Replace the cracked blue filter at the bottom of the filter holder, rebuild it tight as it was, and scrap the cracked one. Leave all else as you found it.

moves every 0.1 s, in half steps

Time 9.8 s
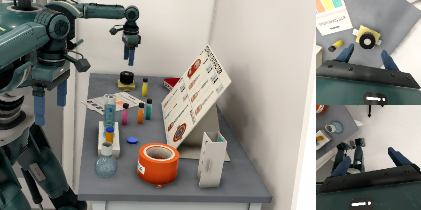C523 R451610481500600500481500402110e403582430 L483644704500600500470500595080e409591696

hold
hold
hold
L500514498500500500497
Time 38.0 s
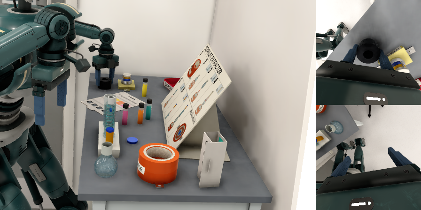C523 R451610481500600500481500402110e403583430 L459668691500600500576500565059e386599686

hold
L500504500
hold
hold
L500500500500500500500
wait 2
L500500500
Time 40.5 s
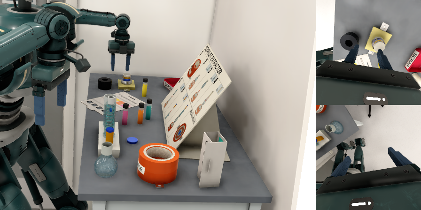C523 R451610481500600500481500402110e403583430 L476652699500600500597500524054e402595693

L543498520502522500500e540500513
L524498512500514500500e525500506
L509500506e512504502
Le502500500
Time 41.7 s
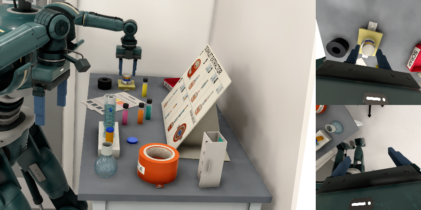C523 R451610481500600500481500402110e403583430 L483659703501600500599499512049e409595695

L500512500
hold
hold
L500500500502500500485
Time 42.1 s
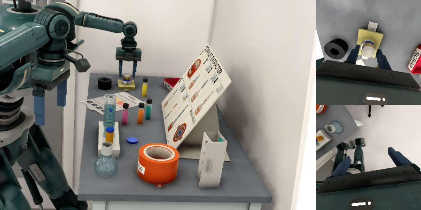C523 R451610481500600500481500402110e403583430 L482661703501600500599499512049e409595695

hold
hold
hold
L500498500498500500495
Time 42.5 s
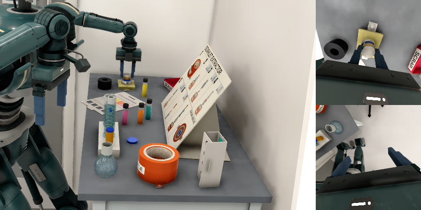C523 R451610481500600500481500402110e403583430 L483661703500600501599500512037e409595695

L500492500
L500482500
L500474500
L504470501
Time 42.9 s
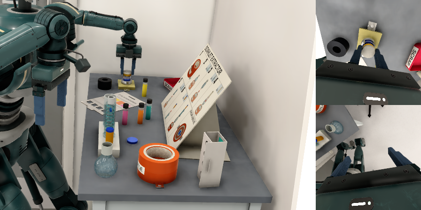C523 R451610481500600500481500402110e403583430 L483656703501600500599499512037e408595695

L532476501
L564482503e561498512
L588492507e589500511
L598500507
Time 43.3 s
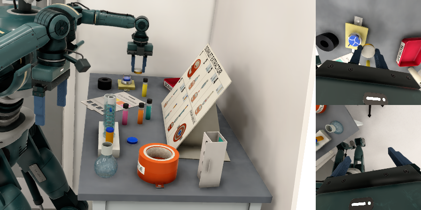C523 R451609481500600500481500402110e403584430 L498653704500600500599500512037e420595697

L588526507
L564554505502500500500
L534566504
L510566502
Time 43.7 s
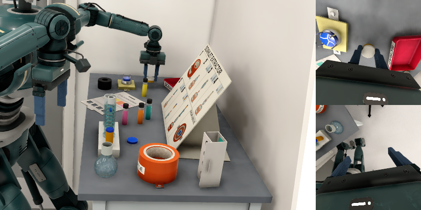C523 R451610481500600500481500402110e403583430 L509665705499600500599501512037e437593697

L500550502
L500530500
L500514500
L498508500
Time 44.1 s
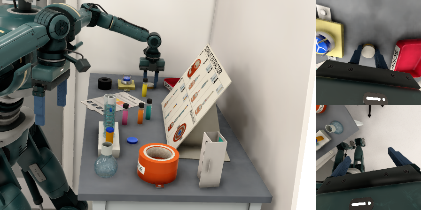C523 R451610481500600500481500402110e403583430 L509671705500600500599500512037e439593697

hold
L500502500
hold
hold
L500500500500500500512
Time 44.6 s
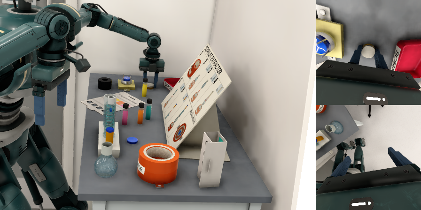C523 R451610481500600500481500402110e403583430 L509671705500600500599500512037e439593697

hold
hold
hold
L500496500
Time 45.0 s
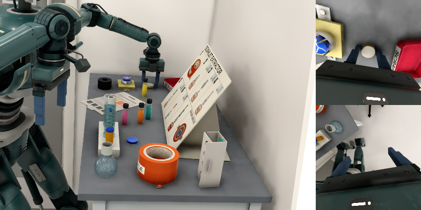C523 R451610481500600500481500402110e403583430 L509671705500600500599500512049e439593697

L500476500
L496454499
L486438500
L470432497
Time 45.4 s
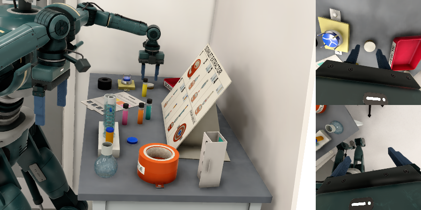C523 R451610481500600500481500402110e403583430 L507660705500600500599500512049e435593697

L444452495e433508503
L420476494e415514500
L410494495e410514495
L414500493
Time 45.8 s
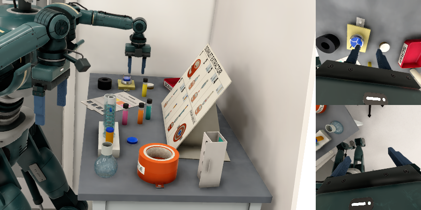C523 R451610481500600500481500402110e403583430 L490655703501600501599499512049e418595697

L436502495
L460500497
L482500497
hold
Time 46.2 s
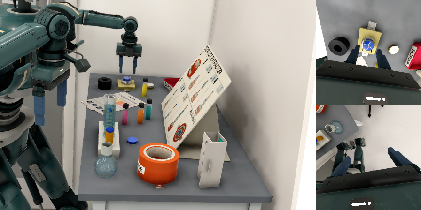C523 R451610481500600500481500402110e403583430 L483655702500600501599500512049e408595695

hold
hold
L500518500
L498534500
L498538502
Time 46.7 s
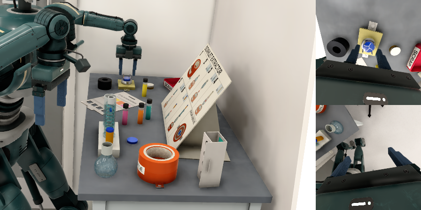C523 R451610481500600500481500402110e403583430 L482659702500600500599500512049e409595695

L500530500
L500518500
hold
L500500500
